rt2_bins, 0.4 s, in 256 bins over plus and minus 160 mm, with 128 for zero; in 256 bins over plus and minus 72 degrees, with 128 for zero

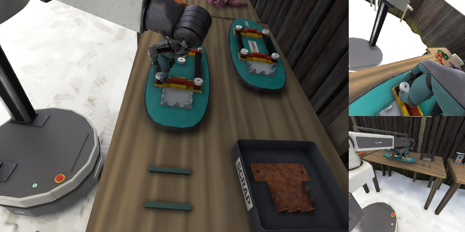R 650 -86 919, 0 0 -100, -54 84 0, 21, tips 15 28 123, 24 63 123, 6 65 123, -9 31 79, -18 32 70. Base. Camera 705 -640 1338, 1 68 -73, 99 10 10

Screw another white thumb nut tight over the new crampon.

0 128 128 128 128 128 117 242 128 136 125 128 123 127 128 124 126 128 127 124 130 127 122 128 128 128
